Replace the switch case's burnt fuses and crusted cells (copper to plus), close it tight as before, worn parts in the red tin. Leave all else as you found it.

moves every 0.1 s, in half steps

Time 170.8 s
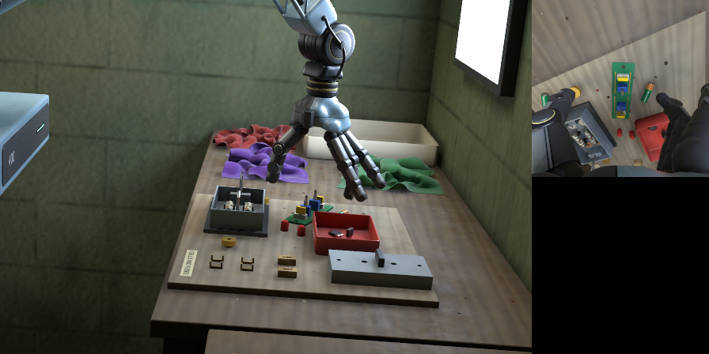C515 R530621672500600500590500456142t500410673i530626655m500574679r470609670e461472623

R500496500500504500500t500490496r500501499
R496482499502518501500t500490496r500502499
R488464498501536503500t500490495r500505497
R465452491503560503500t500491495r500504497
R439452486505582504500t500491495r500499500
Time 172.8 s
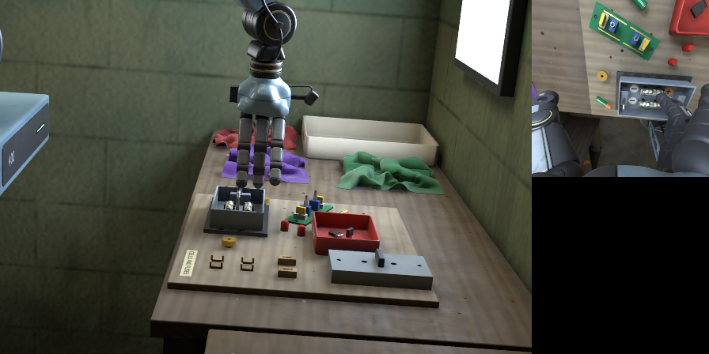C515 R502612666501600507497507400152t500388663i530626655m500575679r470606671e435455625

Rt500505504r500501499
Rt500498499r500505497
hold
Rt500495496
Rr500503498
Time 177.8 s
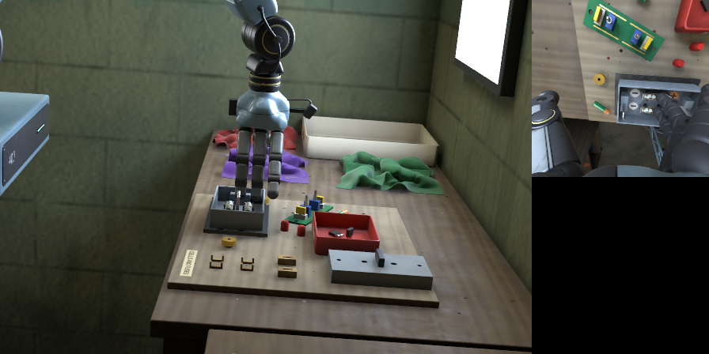C515 R502620667500600507497507400152t500388663i530626655m500575679r470575678e438458627

R500536500
R498524499
R500514500
R499512497
R500512500m500500499
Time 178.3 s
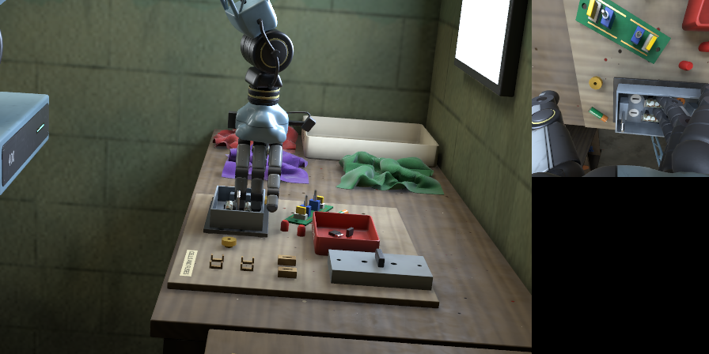C515 R502625666501600507497507400152t500388663i530626655m500575678r470574678e441462629

R500512500
R500512500502500501500
R500512500m500499500
Rm500499501
hold
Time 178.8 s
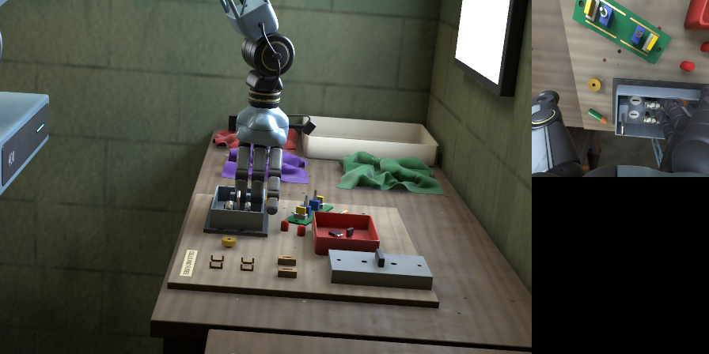C515 R502626666500600505497505400152t500388663i530626655m500575677r470575678e442463630

Rm500498502r500499501
hold
hold
R498502499
R498498499m500500499
R500494500r500500499
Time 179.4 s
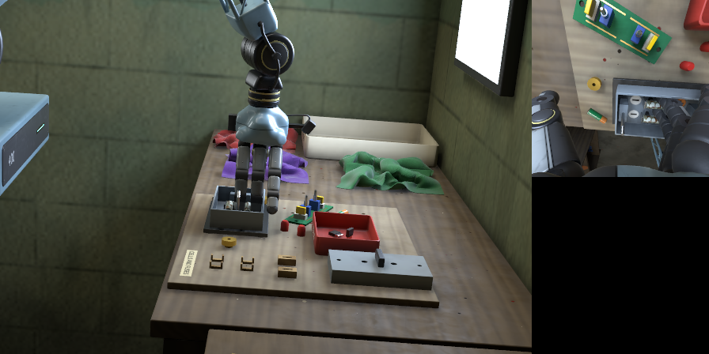C515 R502626666500600505497505400152t500388663i530626655m500574679r470574678e442463630

R500488500
R500482500m500500499r500501499
R498476499
R500474500r500501500
R500472500
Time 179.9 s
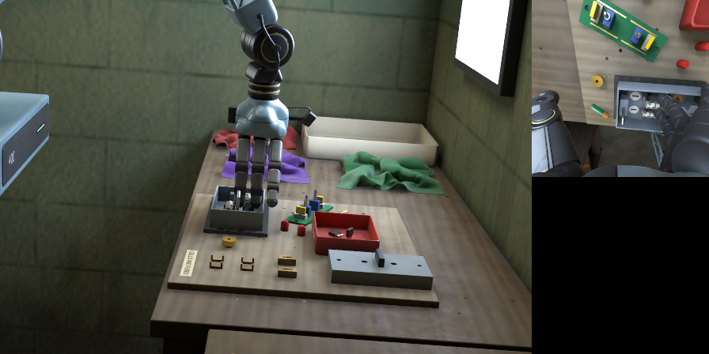C515 R502621666500600507497507400152t500388663i530626655m500575677r470575678e440460628

R500472500
R500474500
R500480500
R500486500
hold
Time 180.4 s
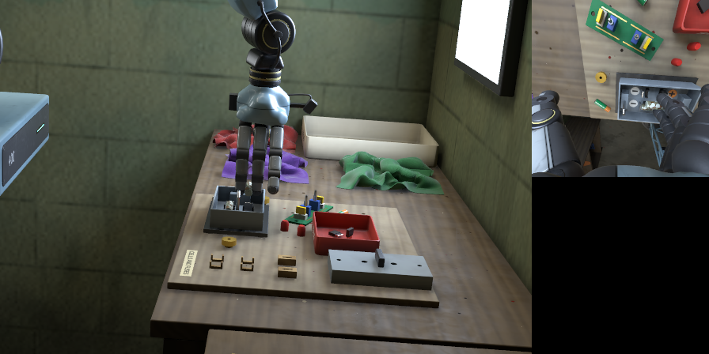C515 R502616667500600507497507400152t500388663i530626655m500575677r470575678e437457626

hold
hold
R515494495500502500500
R532490488500506500500
R554492479500508500500
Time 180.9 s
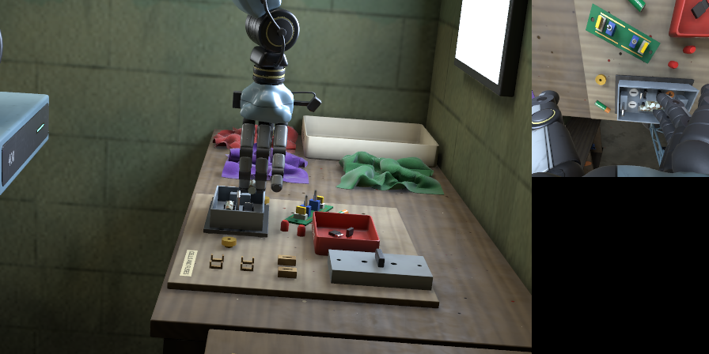C515 R505614666500600507495507400152t500388663i530626655m500575677r470575678e438457625

R573496473500510500500
R587498470500512500500
R594500468500514500500
R595500466500514500500
R595500466500514500500
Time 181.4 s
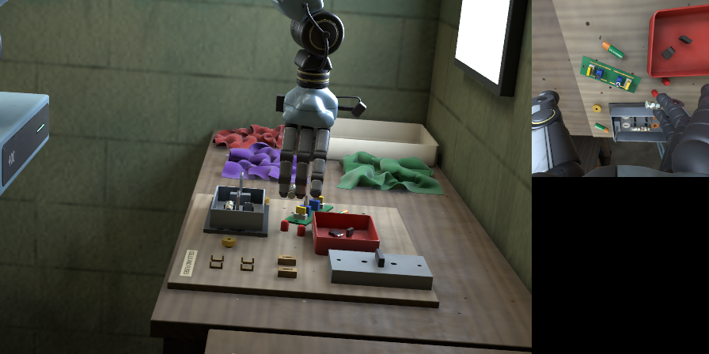C515 R526614658501600507484507401152t500388663i530626655m500575677r470575678e449463624

R597502467501516498500
R593504468501514498500
R578506473500512500500
R559508479500508500500
R535510487501506498500
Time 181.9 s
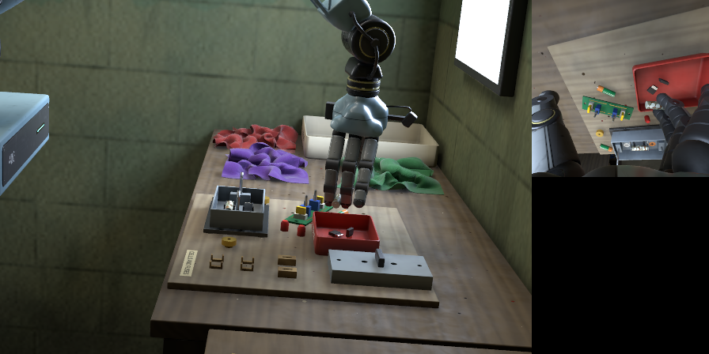C515 R548615651501600506473506404152t500388663i530626655m500575677r470575678e461472623

R517506493
R505504498
hold
hold
hold
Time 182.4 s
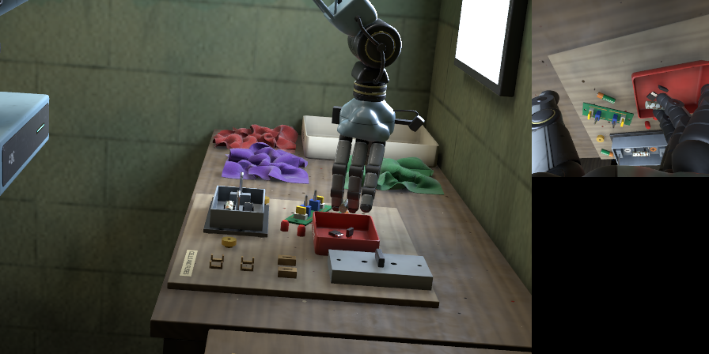C515 R550617650502600507472507404152t500388663i530626655m500575677r470575678e462473623

hold
hold
R498516499m500500502r500499501
R499532497m500499503
R499544497500502500500m500497504r500498502
R500540500
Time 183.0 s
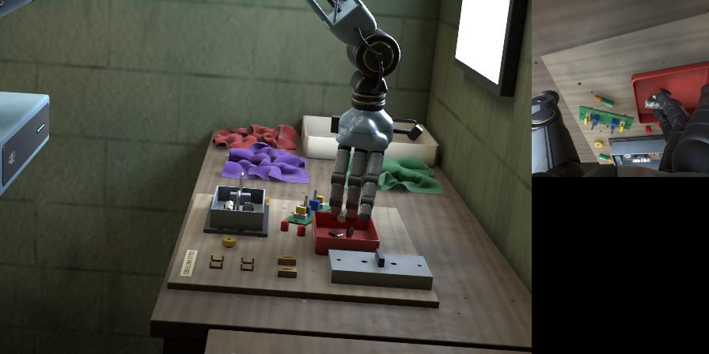C515 R550622650502600507471507404152t500388663i530626655m500574680r470574679e464476623

R498532499m500497501
R500520500m500500498r500500499
R500512500
R500508500
hold
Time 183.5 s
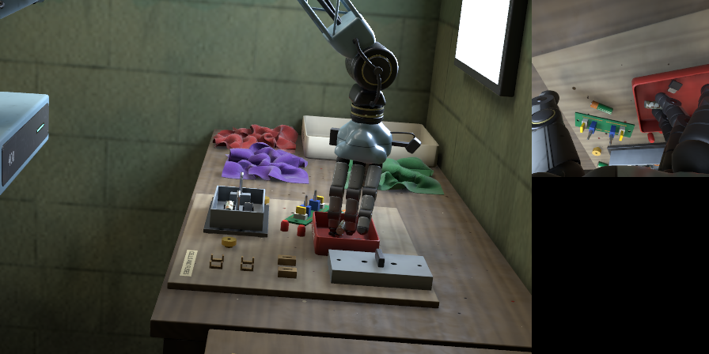C515 R550627650502600507471507405152t500388663i530626655m500573679r470573678e466479624

Rm500503498r500502500
Rm500504498r500504500
Rm500504498
Rm500491500r500505501
Rm500486501r500501502
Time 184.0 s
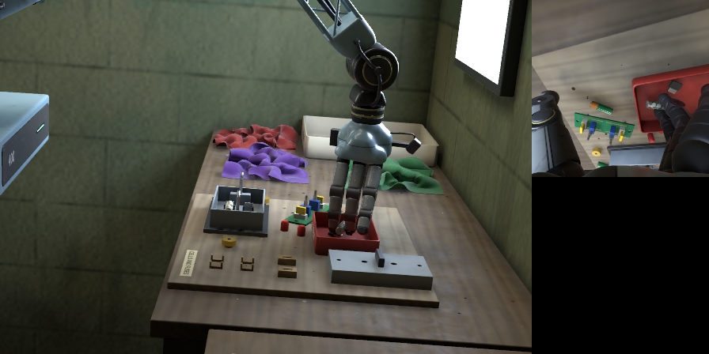C515 R550627650502600506471506404152t500388663i530626655m500575677r470577678e466479625

Rr500499503
Rr500500502
Rm500496500r500501502
Rm500495500r500505500
Rm500495500r500510498
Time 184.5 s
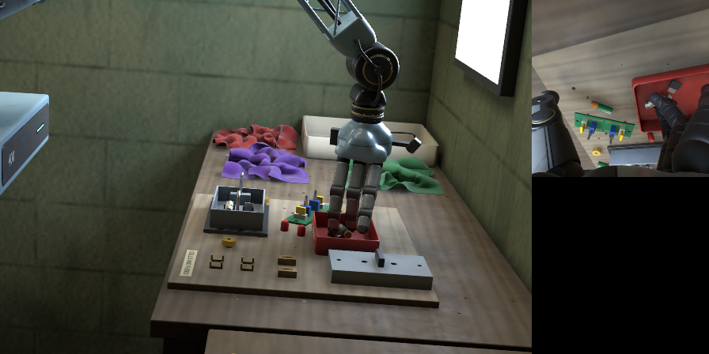C515 R550627650501600506471506404150t500388663i530626655m500561678r470583680e466479625

Rm500496500r500511496
R498504499503500499500r500509495
Rr500505496
Rr500501497
Rr500494501
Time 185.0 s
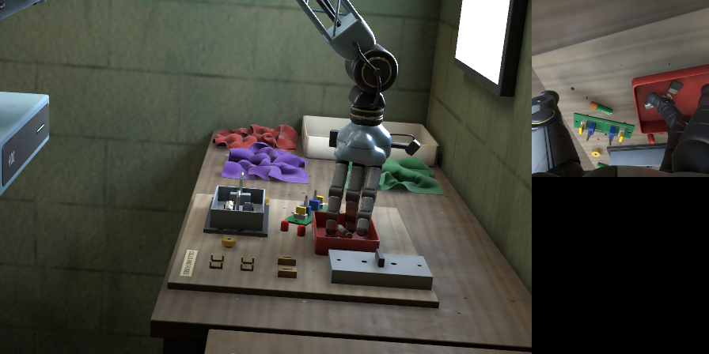C515 R550628650502600506471507405147t500388663i530626655m500558678r470594675e466479625

Rr500492503
R500498500
R500492500r500494504
R500484500r500492505
R501472498r500497503
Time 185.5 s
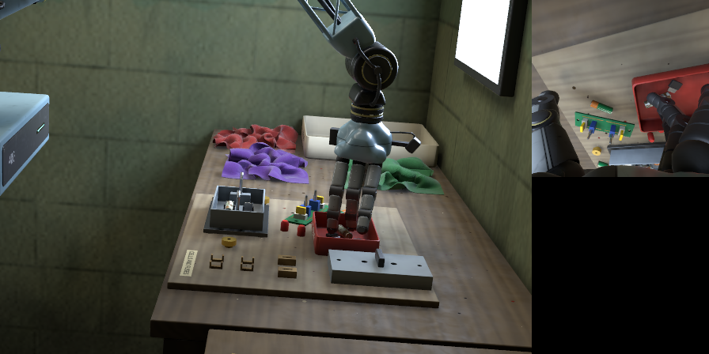C515 R550626650502600507471507405147t500388663i530626655m500558678r470585679e465478624

R501462498r500501500
R500458500r500503498
R496458501r500503498
R476458506500496500500
R454456515500492500500
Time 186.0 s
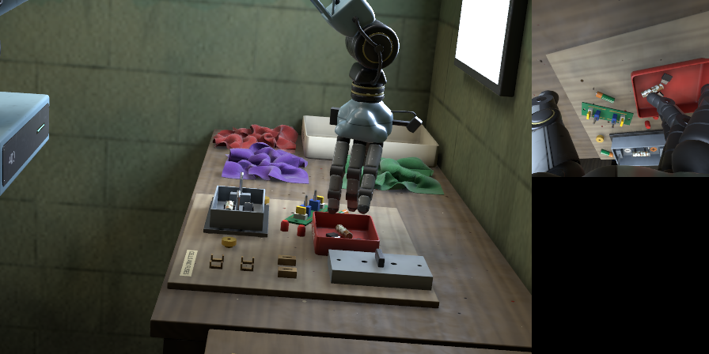C515 R548616650502600507472507404147t500387663i530626655m500558678r470586678e461472623

R425464524500488500500
R404476529500488500500
R395488532499488502500
R393494531499486502500
R393498531499486502500
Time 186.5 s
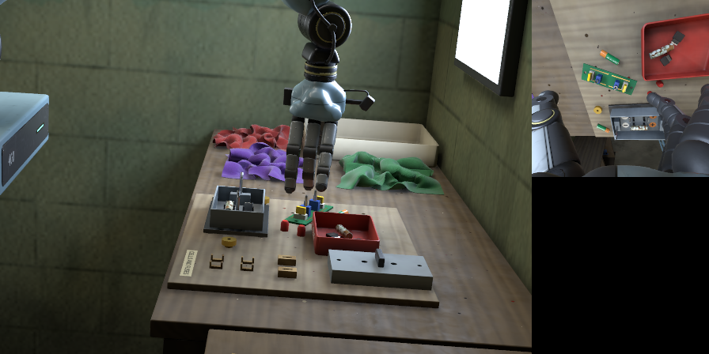C515 R525610657501600507483507402147t500387663i530626655m500558678r470586678e446460623

R393500531500488500500
R392500533500488500500
R397502533499486502500
R414504526499488502500
R436506519499492502500
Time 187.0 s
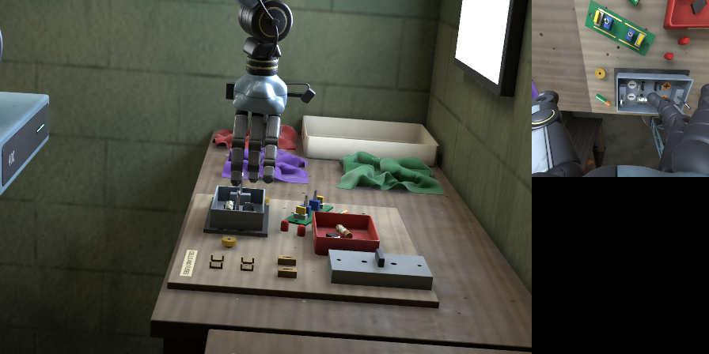C515 R498610665501600507494507400147t500387663i530626655m500557678r470586678e433453624

R460506511
R478504507499498502500
R491502501
hold
hold
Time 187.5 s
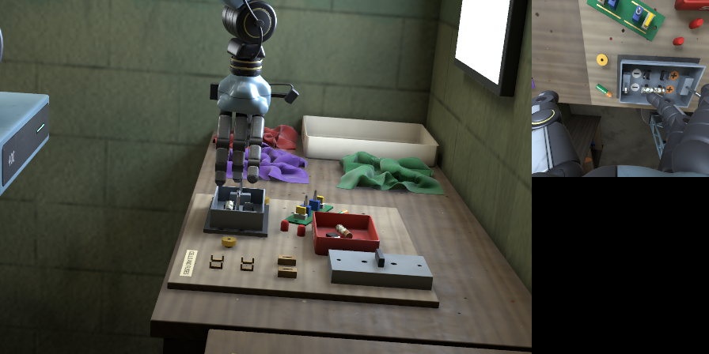C515 R492612667500600507496507400147t500387663i530626655m500557678r470586678e430452624

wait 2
Rm500513500r500496500
R500500500
Rm500512500r500496500
Rm500508500r500495500
Rr500494500
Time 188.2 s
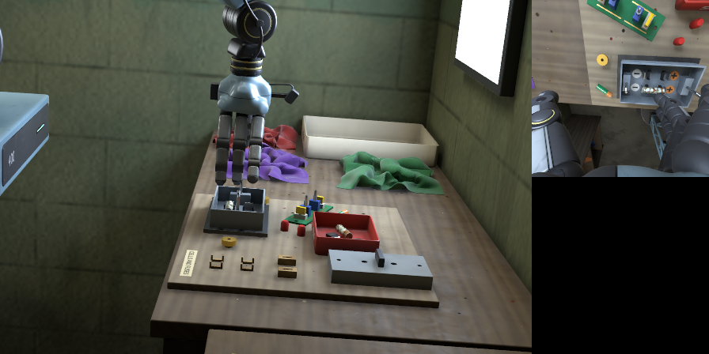C515 R492612667500600507496507400152t500387663i530626655m500572678r470581678e430452624

Rr500494500
hold
hold
hold
R503520499
R503540497501498498500
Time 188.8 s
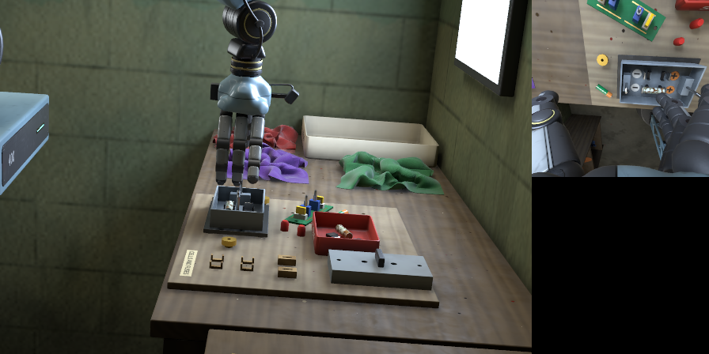C515 R493613667500600507496507400152t500387663i530626655m500574678r470575679e431453625

R503552497
R501546498
R500534500500500500500
R501524498
R501516498
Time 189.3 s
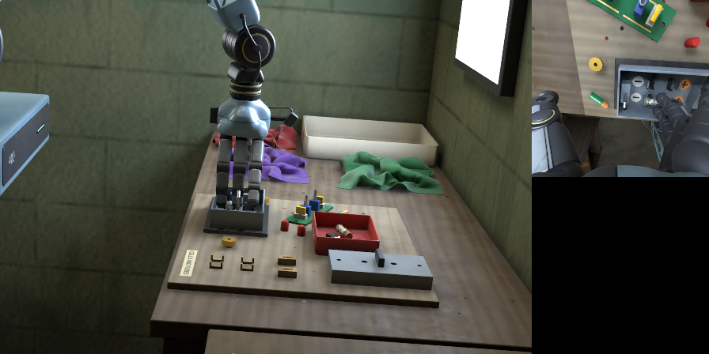C515 R493623667500600507497507400152t500387663i530626655m500574678r470575679e436458629

R501514498
R500512500r500500499
R499512502
R500512500
R500512500r500499500
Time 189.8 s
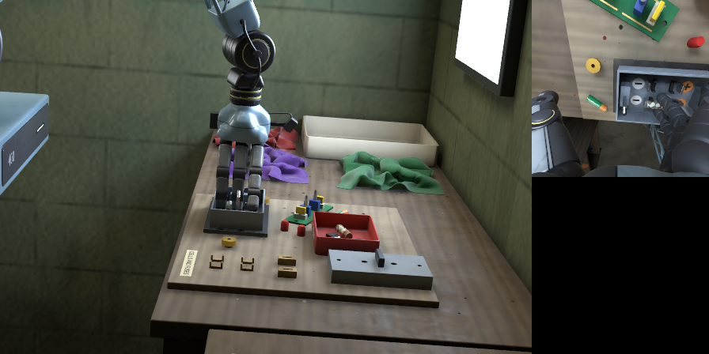C515 R493626667500600506497506400152t500387663i530626655m500575678r470575677e437460630

Rm500499500r500498501
Rr500497502
hold
hold
R500502500m500499501r500499500
R500498500e511494483
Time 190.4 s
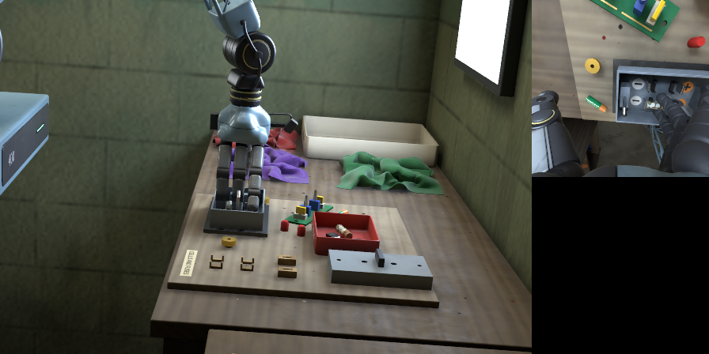C515 R493626667500600505497505400152t500387663i530626655m500575678r470575678e437460631

R500492500
R501486498m500498501r500498500
R498482499
R498478499m500499500r500499501
R500476500
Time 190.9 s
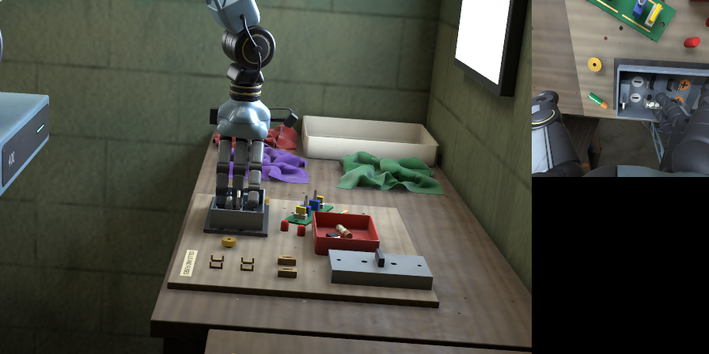C515 R493623666500600507497507400152t500387663i530626655m500574679r470574678e437458628

R500472500
R500472500
R500472500
R500480500
R500486500
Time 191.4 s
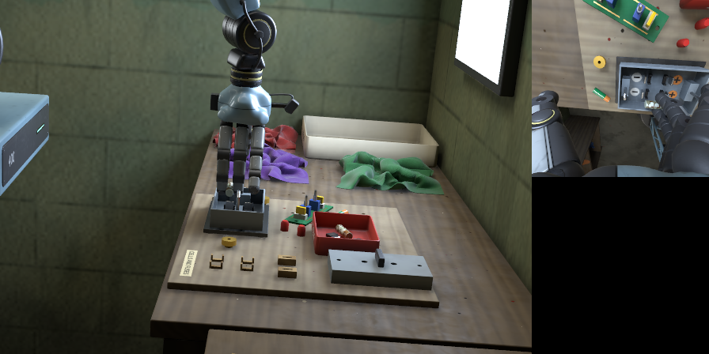C515 R493616667500600507497507400152t500387663i530626655m500573679r470573679e433454625

hold
hold
hold
R514496490500492500500
R530492477500484500500
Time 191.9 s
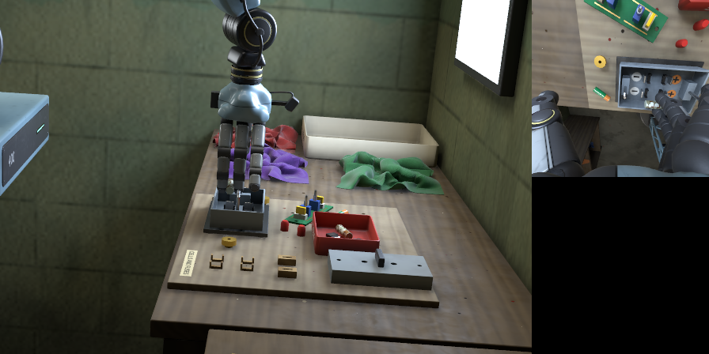C515 R494615666500600507499507400152t500387663i530626655m500573679r470573679e433454625

R550492461500476500500
R563494450500468500500
R576496442500460500500
R583498436500458500500
R584500433500456500500
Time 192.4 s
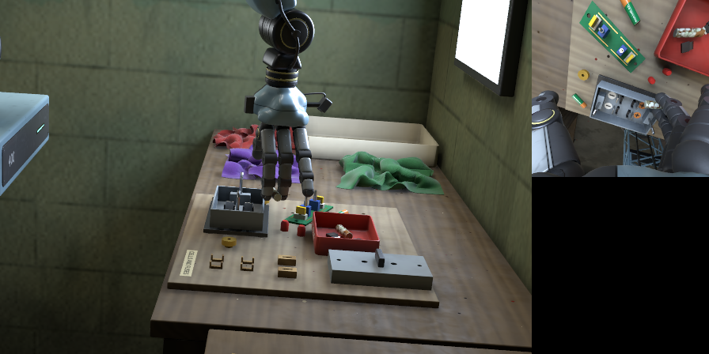C515 R508614655498600507525507403152t500387663i530626655m500573679r470573679e446455615

R586500433500456500500
R585502435500458500500
R582504438500460500500
R568508446501464498500
R551510459501472498500
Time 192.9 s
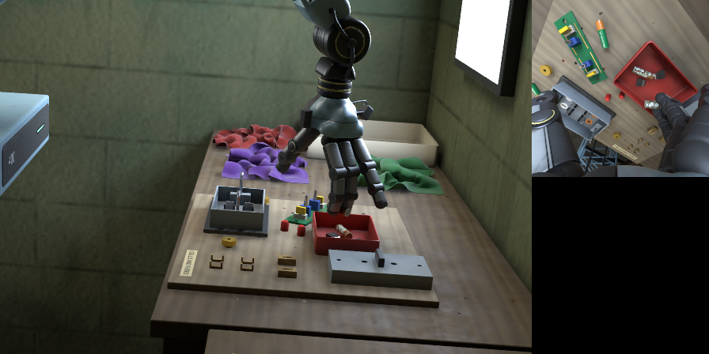C515 R531615637495600506562508422152t500387663i530626655m500573679r470573679e461460603

R530508475498484499500
R514508490498492499500
R503506497
hold
R501498498
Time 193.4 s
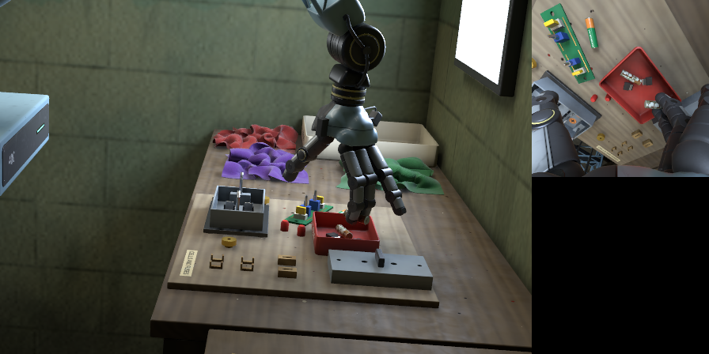C515 R536617634495600505568507427152t500387663i530626655m500573679r470573679e465463602

hold
hold
R500500500500498500500
hold
hold
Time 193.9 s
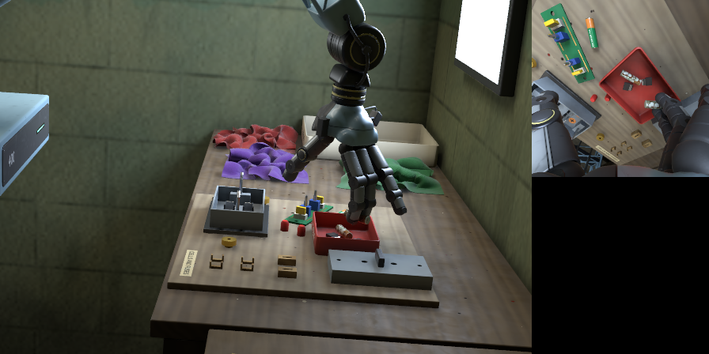C515 R536617634495600505569507428152t500387663i530626655m500573679r470573679e465463602

R500516500
R500532500
R503542499500498500500
R503538499
R501528498
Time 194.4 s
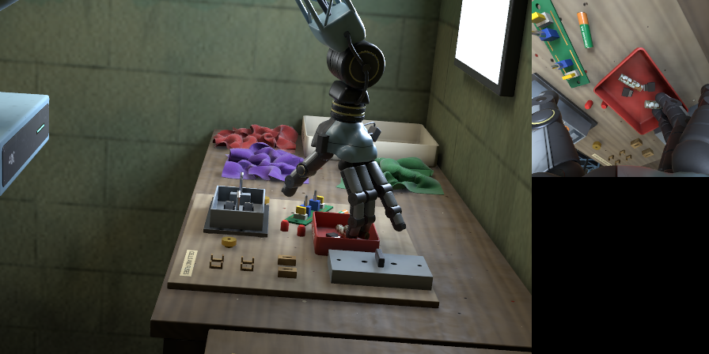C515 R536625634495600505569507428152t500387663i530626655m500573679r470573679e469467603

R500520500
R500514500
R500508500
hold
R500500500
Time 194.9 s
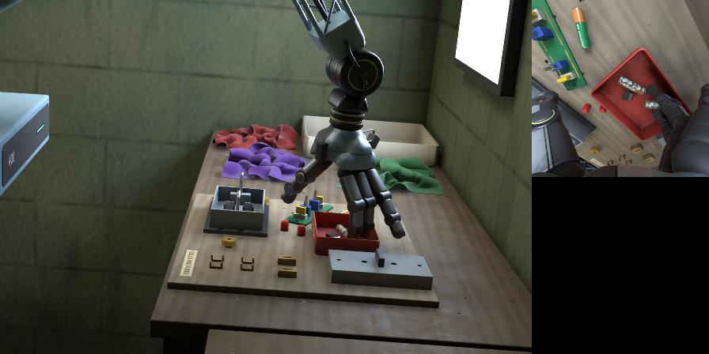C515 R536627634495600505569507428152t500387663i530626655m500573679r470573679e470469603

hold
hold
hold
hold
Rm500490500r500503501
Rr500501502
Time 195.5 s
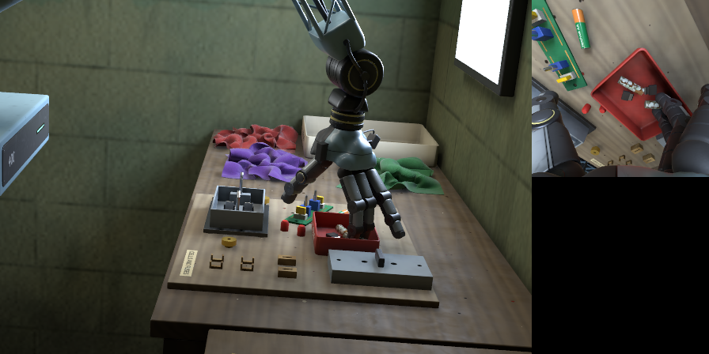C515 R536627634495600505569507428152t500387663i530626655m500571679r470574679e470469603

Rr500499502
Rm500496500r500500502
Rm500496500r500503501
Rm500495499r500507500
hold
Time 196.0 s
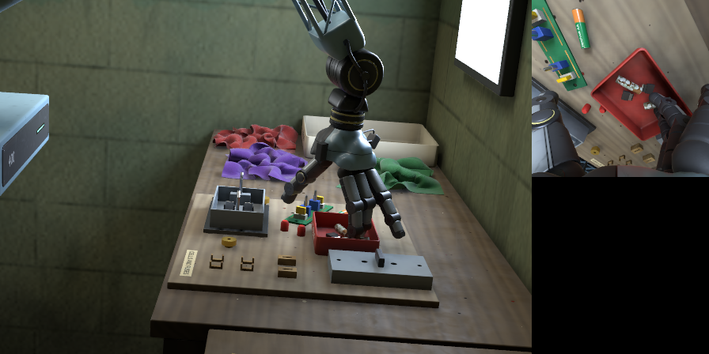C515 R536627634495600505569507428151t500387663i530626655m500561679r470578681e470469603

Rr500507497
hold
hold
hold
hold
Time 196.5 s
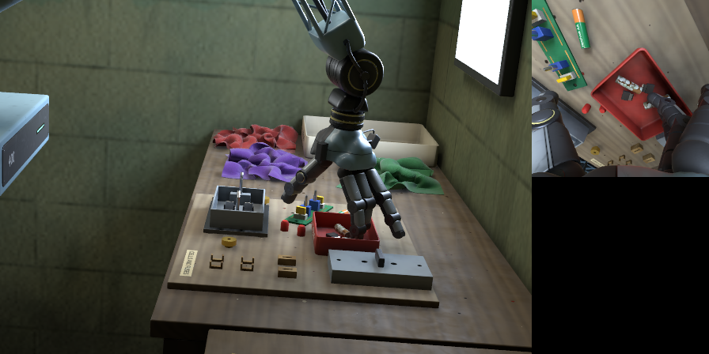C515 R536627634495600505569507428147t500387663i530626655m500558678r470586678e470469603

R500492500
R500482500
R498470499
R498462499
R500460500
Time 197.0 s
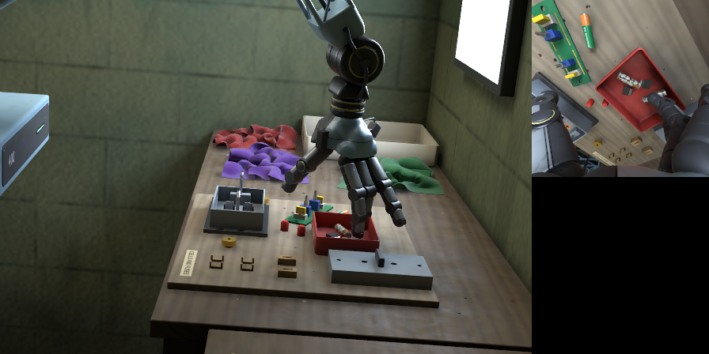C515 R536621634495600505569507428147t500387663i530626655m500558678r470586678e468466603

R500462500
R501476498
hold
R500500500
hold
hold
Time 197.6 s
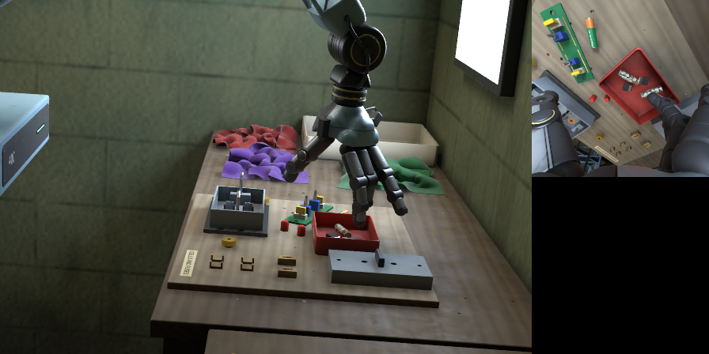C515 R536617634495600505569507428147t500387663i530626655m500558678r470586678e465463602

hold
R504496508500484500500t500525513i500498502m500496500r500539479
R506492519500466500500t500528513m500492500
R509492535499442497500t500528510m500490500
R510494548497424497500t500518504m500489500
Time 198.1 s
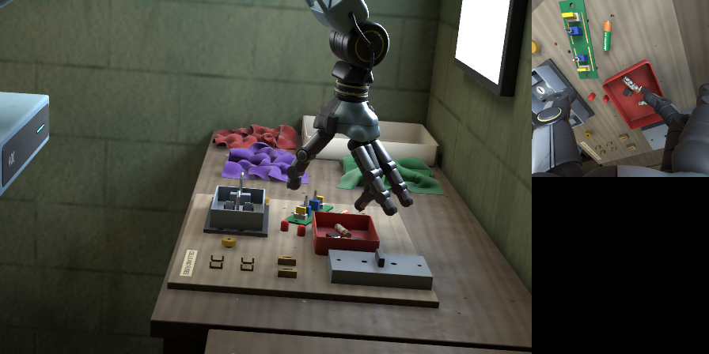C515 R537616639495600503588506452112t500414676i530625657m500550678r470622659e466464601

R512498555498412495500t500512501m500489500
R514500560499404496500t500509500m500495500
R516500561499402496500t500509499m500495500
R516502561499402496500t500511499
R514508560501402496500t500511499
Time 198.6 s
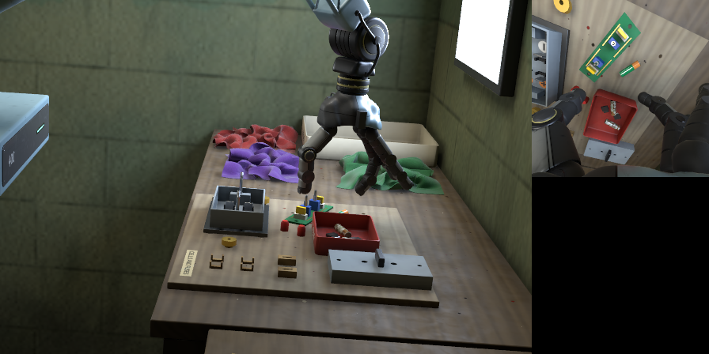C515 R541616655498600499593503536088t500429676i530624657m500541678r470623659e472470603

R514514556503404497500t500512500
R511522540503420497500t500512500
R506524524503442497500t500512500
R501514509503470497500t500512500
R499504502501490498500t500512500
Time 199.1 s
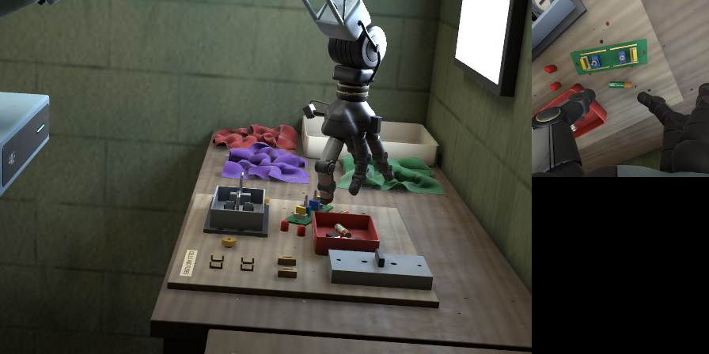C515 R543620662500600500561500579071t500446676i530624657m500540678r470623659e478477602

Rt500512500
Rt500503500m500494499
Rt500514498i500495504m500476494r500499501
Rt500502500i500501500m500501500r500502498
Rt500504501i500501499
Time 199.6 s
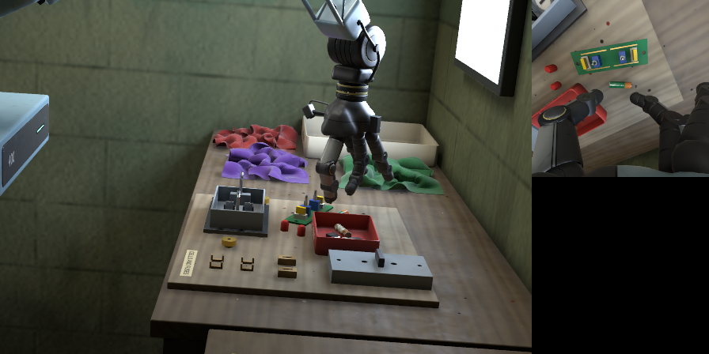C515 R543620662500600500561500579050t500458675i530623658m500531676r470622659e478476602

Rt500500501m500513503
Rr500503497
hold
hold
R501508498r500504496
R500514500
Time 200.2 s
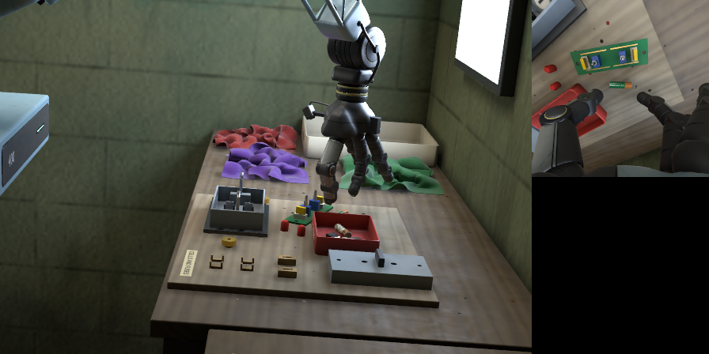C515 R543621662500600500561500579058t500458676i530624657m500539678r470622659e478477602

R500514500
R500506500
hold
R500500500
hold
R500500500
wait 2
